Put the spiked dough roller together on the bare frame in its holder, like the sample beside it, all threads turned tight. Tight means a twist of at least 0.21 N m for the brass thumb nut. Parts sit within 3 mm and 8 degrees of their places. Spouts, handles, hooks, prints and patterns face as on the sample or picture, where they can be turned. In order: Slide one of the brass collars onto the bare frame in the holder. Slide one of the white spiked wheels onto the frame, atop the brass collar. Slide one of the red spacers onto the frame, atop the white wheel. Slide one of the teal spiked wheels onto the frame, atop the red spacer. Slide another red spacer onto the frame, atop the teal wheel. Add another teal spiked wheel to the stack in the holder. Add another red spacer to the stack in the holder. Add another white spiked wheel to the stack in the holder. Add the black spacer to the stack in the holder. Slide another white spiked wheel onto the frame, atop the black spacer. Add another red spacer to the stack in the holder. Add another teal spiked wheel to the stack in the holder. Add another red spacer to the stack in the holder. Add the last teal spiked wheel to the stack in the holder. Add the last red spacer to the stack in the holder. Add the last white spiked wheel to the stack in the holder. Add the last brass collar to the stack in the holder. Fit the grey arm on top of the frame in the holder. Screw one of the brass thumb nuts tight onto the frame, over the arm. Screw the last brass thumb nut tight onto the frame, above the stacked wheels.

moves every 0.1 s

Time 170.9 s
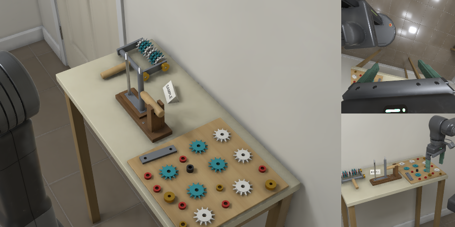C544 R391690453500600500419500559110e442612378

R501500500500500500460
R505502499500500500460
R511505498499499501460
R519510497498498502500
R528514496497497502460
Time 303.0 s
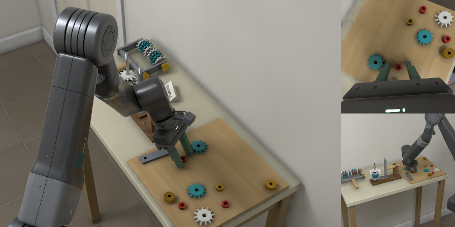C544 R512769486538591481455500411046e461641454

R500499499500500500460
R500499499500500500460
R500499499500500500460
hold
R499499499500500500473
hold
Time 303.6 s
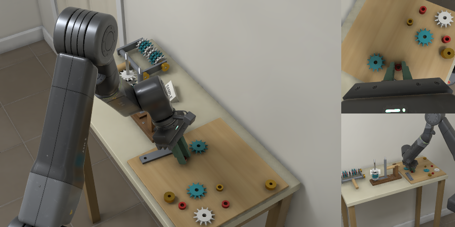C544 R512769486538591481455500411019e460641454

R499496499
R500490500
R497481504
R493473510
R488467518500498500500
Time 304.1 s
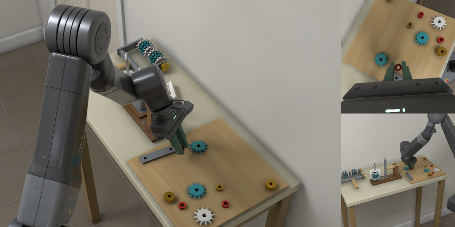C544 R509760489538591481455500411019e458637451

R484464524500497500500
R481464528500497500500
R480464530500496500500
R480465531500496500500
R480466531500496500500
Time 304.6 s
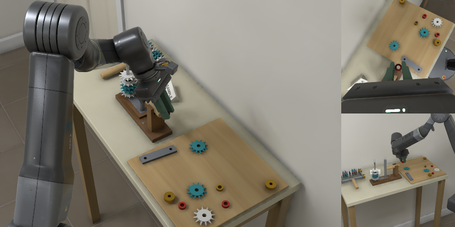C544 R499741506539591484462500408019e449633447

R480466532500495500500
R479467532500495500500
R478469533500495500500
R478470534500495500500
R478471535501495500500
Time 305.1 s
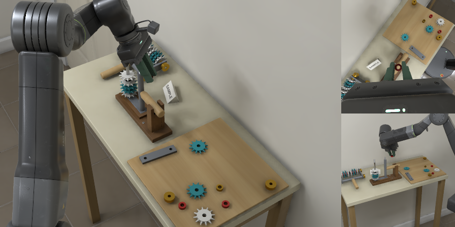C544 R487723525541591487471500404019e442634450

R478473535501495500500
R477477536500496500500
R476482538500496500500
R477490536500497500500
R479499531500497500500
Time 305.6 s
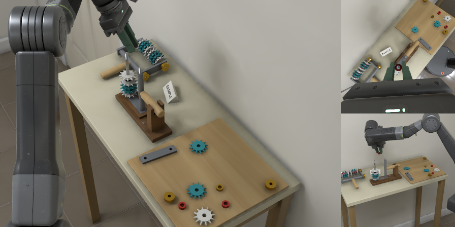C544 R474714545541591490478499403019e436642460

R484508524
R490514515501499500500
R495515507
R498511502
R500507499
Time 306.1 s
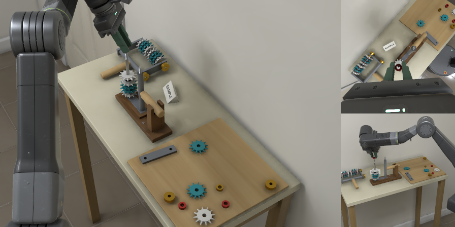C544 R469721551541591491479500402019e433650467

hold
R501501499
hold
hold
R500499498
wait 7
R501499498
hold
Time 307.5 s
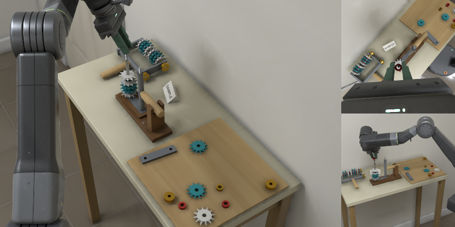C544 R470722551541591491479500402019e433650467

hold
R500498498
hold
R500499498
R500502498
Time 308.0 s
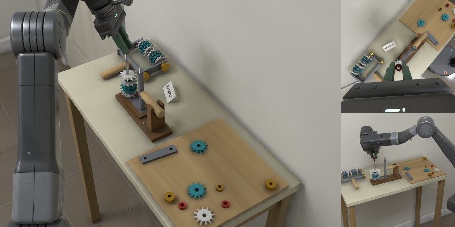C544 R470722551541591491479500402019e433650467

R501505498
R501509498
R501512498
R500513499
R500514499
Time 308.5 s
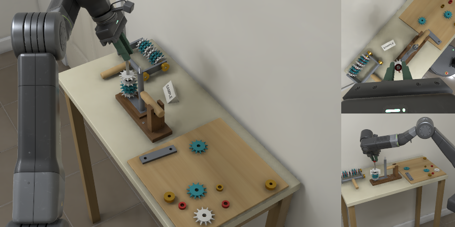C544 R470728551541591491479500402019e433651468

R500519498
R500524498
R500525498
R500523499
R500517499
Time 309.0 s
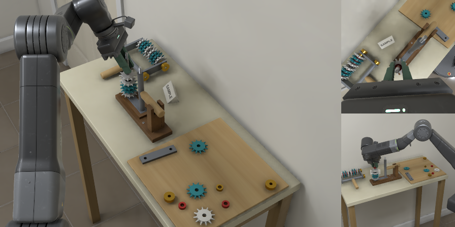C544 R470741551542591491479500402019e433655471

R500511499
R500505498
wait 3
R500499499500500500540
R500499499500500500540
R500499499500500500540
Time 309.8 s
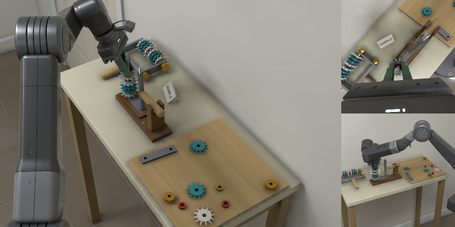C544 R470743551541591491479500402019e433656472

R501499498500500500540
R501499498500500500539
hold
hold
hold
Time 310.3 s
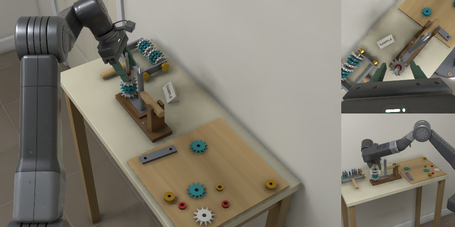C544 R470743551541591491479500402066e433656472

R499497499
R498492499
R497484499
R500474497
R504466494500501500500
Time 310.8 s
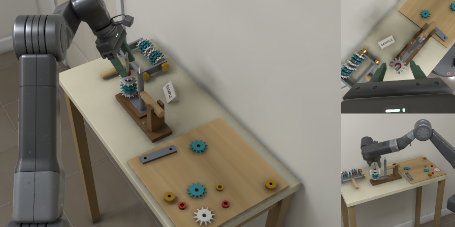C544 R469737551542591491479500402066e433653470

R512464486500503500500
R518468477500505499500
R522475466500507498500
R524483458500509498500
R524492453499510499500
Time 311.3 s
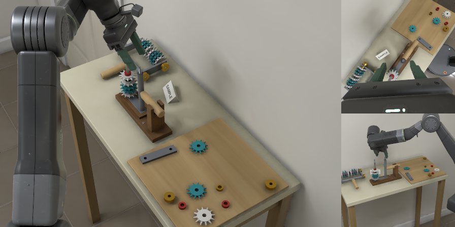C544 R479722537542590487469500405066e438641459

R524498451499510499500
R523504451499511498500
R523508450499512498500
R522512451499512498500
R522514452498512498500
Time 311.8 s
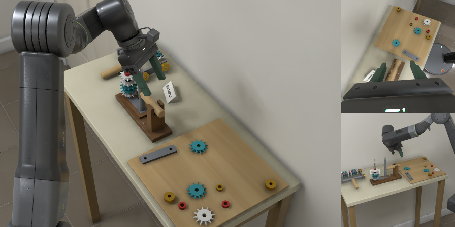C544 R492726511541588477450500413066e444631447

R522517453498512498500
R522520455499512498500
R521522455499512498500
R521523456498512498500
R521524457498511499500
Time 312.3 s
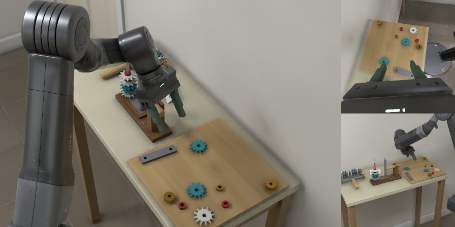C544 R504737487537586465431500427066e451630442

R521526458498510499500
R520527459499510499500
R519528460499509499500
R518527463499507499500
R516526468499506499500
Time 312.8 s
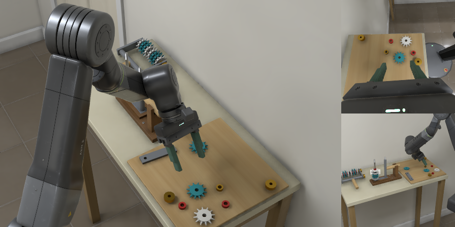C544 R515752465532584457420500440066e461633443

R512523476499505499500
R508520483
R504516491
R502510496
R500505499
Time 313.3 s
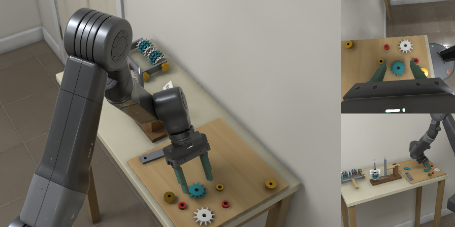C544 R520763457530584455417500444066e468637447

R499502499
hold
hold
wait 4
R499500500
hold
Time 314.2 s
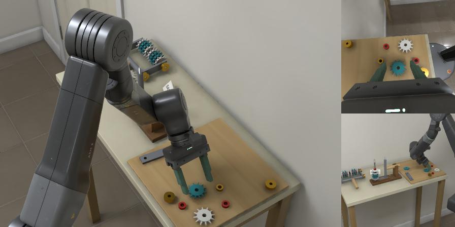C544 R520763458531584455417500444066e468638447

hold
R500499499
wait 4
R500506500
R500512500
R500513500
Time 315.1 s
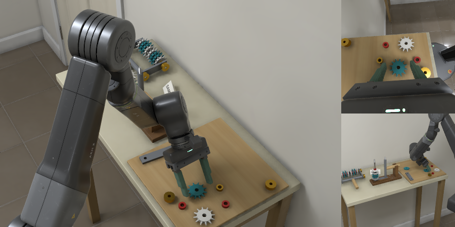C544 R520767458530584455417500444066e469639449

R500510500
R500505499
hold
R499500499
hold
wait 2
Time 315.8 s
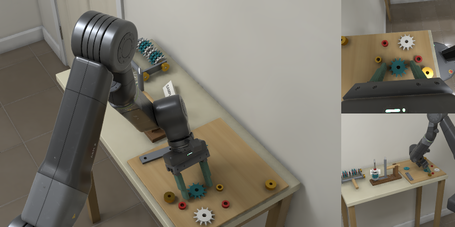C544 R520769458531584455417500444066e470641451

R500499499500501500460
R500499499500501500460
R500499499500500500460
hold
R499499500500500500460
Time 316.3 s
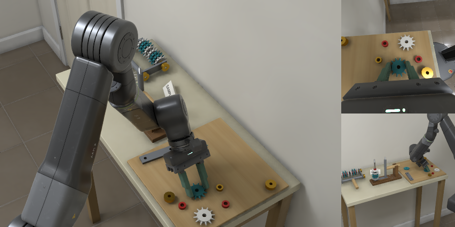C544 R520768458530584454417500444036e470641451

R499500500501500500460
hold
hold
R500498499
R499492500
